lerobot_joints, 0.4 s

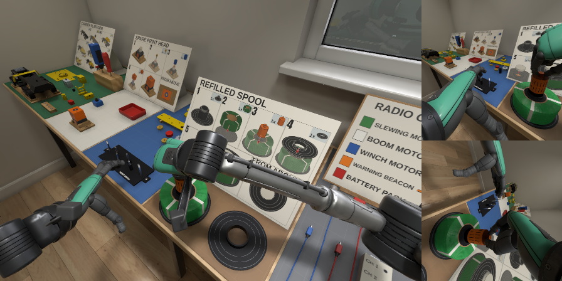R joints 61 25 -65 114 27 -75 -1, 505 39 136, 50 -22 -84, 41 91 0, 2, tips 15 35 124, 16 60 126, 7 44 66, -10 41 59, -21 40 54. L joints -1 66 -18 130 9 -29 92, 479 179 91, 35 -56 -75, -94 -20 -29, 96, tips 15 37 106, 21 -130 107, 4 -131 108, -12 -131 104, -30 -124 85. Torso joints 221. Base. Camera 157 -6 519, 77 -6 -63, -7 -100 1
{"right_j1.pos": 61.3, "right_j2.pos": 24.8, "right_j3.pos": -65.1, "right_j4.pos": 114.3, "right_j5.pos": 26.7, "right_j6.pos": -74.6, "right_j7.pos": -1.3, "right_grip.pos": 2, "right_thumb_x.pos": 15.4, "right_thumb_y.pos": 34.7, "right_thumb_z.pos": 124.3, "right_index_x.pos": 15.9, "right_index_y.pos": 59.7, "right_index_z.pos": 125.9, "right_middle_x.pos": 6.8, "right_middle_y.pos": 43.9, "right_middle_z.pos": 65.8, "right_ring_x.pos": -10.0, "right_ring_y.pos": 41.5, "right_ring_z.pos": 59.4, "right_little_x.pos": -21.2, "right_little_y.pos": 40.3, "right_little_z.pos": 53.7, "left_j1.pos": -1.0, "left_j2.pos": 66.3, "left_j3.pos": -18.5, "left_j4.pos": 129.6, "left_j5.pos": 9.4, "left_j6.pos": -29.0, "left_j7.pos": 91.7, "left_grip.pos": 100, "left_thumb_x.pos": 15.1, "left_thumb_y.pos": 36.6, "left_thumb_z.pos": 105.5, "left_index_x.pos": 21.5, "left_index_y.pos": -130.0, "left_index_z.pos": 106.9, "left_middle_x.pos": 3.7, "left_middle_y.pos": -130.5, "left_middle_z.pos": 108.2, "left_ring_x.pos": -12.5, "left_ring_y.pos": -131.1, "left_ring_z.pos": 104.3, "left_little_x.pos": -30.3, "left_little_y.pos": -124.1, "left_little_z.pos": 84.6, "t1.pos": 220.7, "forward.pos": 0.0, "left.pos": 0.0, "turn_left.pos": 0.0}

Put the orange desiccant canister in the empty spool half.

{"right_j1.pos": 58.9, "right_j2.pos": 26.2, "right_j3.pos": -65.9, "right_j4.pos": 115.2, "right_j5.pos": 23.4, "right_j6.pos": -71.5, "right_j7.pos": 0.0, "right_grip.pos": 0, "right_thumb_x.pos": 15.2, "right_thumb_y.pos": 40.5, "right_thumb_z.pos": 122.5, "right_index_x.pos": 15.9, "right_index_y.pos": 53.7, "right_index_z.pos": 123.9, "right_middle_x.pos": 6.8, "right_middle_y.pos": 43.9, "right_middle_z.pos": 65.4, "right_ring_x.pos": -10.1, "right_ring_y.pos": 41.4, "right_ring_z.pos": 59.5, "right_little_x.pos": -20.9, "right_little_y.pos": 40.6, "right_little_z.pos": 53.2, "left_j1.pos": -1.0, "left_j2.pos": 66.3, "left_j3.pos": -18.5, "left_j4.pos": 129.6, "left_j5.pos": 9.4, "left_j6.pos": -29.0, "left_j7.pos": 91.7, "left_grip.pos": 100, "left_thumb_x.pos": 14.8, "left_thumb_y.pos": 37.0, "left_thumb_z.pos": 105.2, "left_index_x.pos": 21.4, "left_index_y.pos": -129.9, "left_index_z.pos": 107.0, "left_middle_x.pos": 3.7, "left_middle_y.pos": -131.0, "left_middle_z.pos": 107.4, "left_ring_x.pos": -12.6, "left_ring_y.pos": -131.9, "left_ring_z.pos": 103.7, "left_little_x.pos": -30.4, "left_little_y.pos": -125.7, "left_little_z.pos": 83.7, "t1.pos": 220.7, "forward.pos": 0.1, "left.pos": 0.0, "turn_left.pos": 0.0}
